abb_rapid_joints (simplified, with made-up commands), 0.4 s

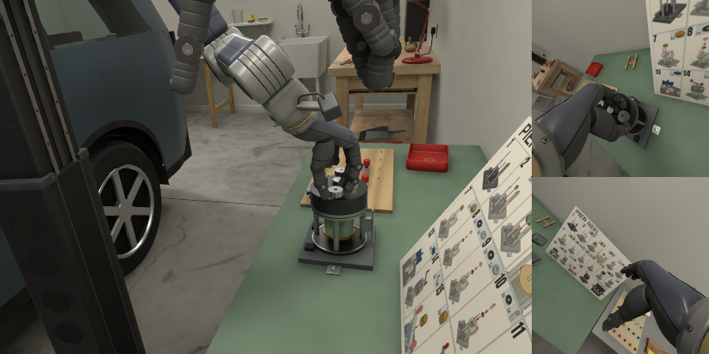R joints 93 49 -53 121 60 -100 1, 369 -394 1247, 0 0 -100, 100 0 0, 96, tips 15 -12 123, 21 106 124, 4 106 125, -13 107 122, -28 104 102. L joints -20 35 -55 69 -8 -101 105, 431 -61 996, 0 0 -100, -78 -62 0, 28, tips 15 -25 124, 24 -68 126, 6 -68 125, -10 -40 66, -22 -39 60. Torso joints 817. Base. Camera 387 -644 1288, -11 90 -42, 99 8 -8
T_ROB_R: MoveAbsJ [92.5,49.0,-52.8,120.6,60.4,-99.7,0.8], v10, fine, tool0;
T_ROB_R: g_MoveTo 96.0;
T_ROB_R: Set_thumb [14.9,-12.0,123.1];
T_ROB_R: Set_index [21.1,105.6,124.2];
T_ROB_R: Set_middle [3.9,106.3,125.3];
T_ROB_R: Set_ring [-12.6,106.7,121.6];
T_ROB_R: Set_little [-28.2,104.4,102.2];
T_ROB_L: MoveAbsJ [-20.3,34.9,-55.5,68.6,-7.5,-101.3,105.3], v10, fine, tool0;
T_ROB_L: g_MoveTo 27.8;
T_ROB_L: Set_thumb [14.6,-25.4,124.2];
T_ROB_L: Set_index [24.0,-68.3,125.6];
T_ROB_L: Set_middle [6.1,-68.1,125.4];
T_ROB_L: Set_ring [-9.9,-40.4,65.5];
T_ROB_L: Set_little [-21.5,-39.2,59.6];
Set_torso [817.2];
Set_base [0.0,0.0,0.0];

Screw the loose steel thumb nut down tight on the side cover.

T_ROB_R: MoveAbsJ [92.5,49.0,-52.8,120.5,60.4,-99.6,0.7], v10, fine, tool0;
T_ROB_L: MoveAbsJ [-20.3,35.0,-55.6,68.6,-7.4,-101.1,105.1], v10, fine, tool0;
T_ROB_L: Set_thumb [14.9,-25.5,124.3];
T_ROB_L: Set_middle [6.1,-67.9,125.4];
T_ROB_L: Set_ring [-10.0,-40.2,65.7];
T_ROB_L: Set_little [-21.3,-39.2,59.7];
